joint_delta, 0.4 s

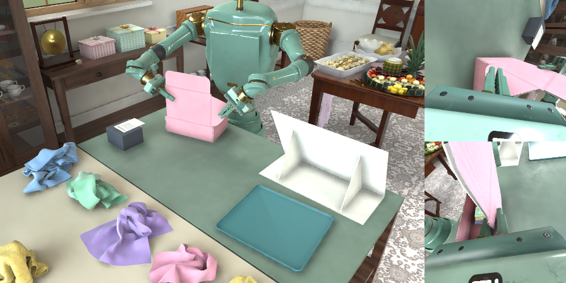R joints 77 22 -51 51 142 -101 -46, 627 -95 962, -9 84 -53, 99 11 0, 8. L joints 88 36 -78 67 136 -76 42, 638 150 937, 12 -66 -74, -4 -75 66, 5. Torso joints 269. Base. Camera 1888 687 1625, -78 -36 -52, -43 90 1

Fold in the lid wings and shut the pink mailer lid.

R499499500498498501497492 L509551485666441561600503 B500500500
